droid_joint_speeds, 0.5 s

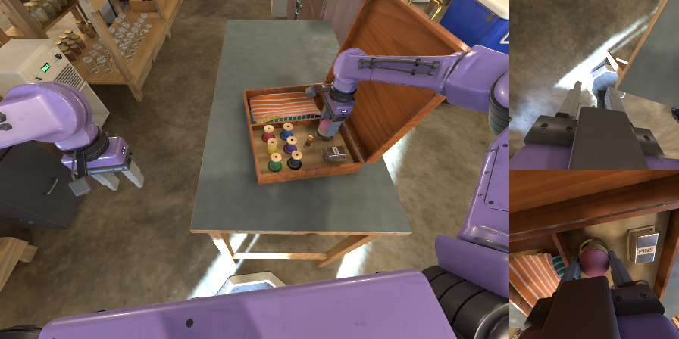R joints 121 36 35 78 -33 -76 132, 589 -312 66, 0 0 -100, -100 -1 0, 53. L joints 156 61 33 128 -38 -93 79, 389 255 162, 0 0 -100, 2 -100 0, 46. Torso joints 681. Base. Camera 119 -8 583, 53 -6 -84, -12 -99 0

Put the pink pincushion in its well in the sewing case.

[-0.04, -0.01, -0.01, -0.01, -0.02, 0.05, -0.02, 0.49, 0.00, 0.00, 0.00, 0.00, 0.00, 0.00, 0.00, 0.51, 0.000, 0.000, 0.000, 0.000]
